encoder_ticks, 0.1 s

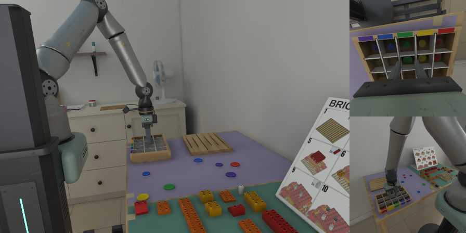R joints 36 40 -19 122 32 22 13, 301 -333 52, 0 0 -100, 100 -7 0, 36. Torso joints 539. Base. Camera -727 -252 369, 96 -19 -21, -21 -98 -6
2457,2507,1837,3434,2417,2303,2198,36,539,0,0,2048

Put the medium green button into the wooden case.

2457,2507,1837,3434,2417,2303,2198,41,539,0,0,2048
